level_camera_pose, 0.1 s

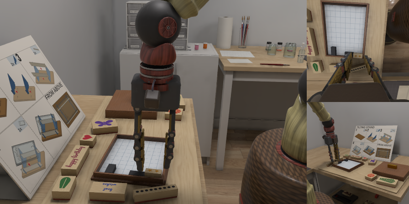R 5 346 571, -2 100 2, 100 2 -5, 41. Camera 1216, 0 36 93, 100 -1 0
R501587393498600502600502495041

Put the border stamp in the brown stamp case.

R501585392495600504599504512029
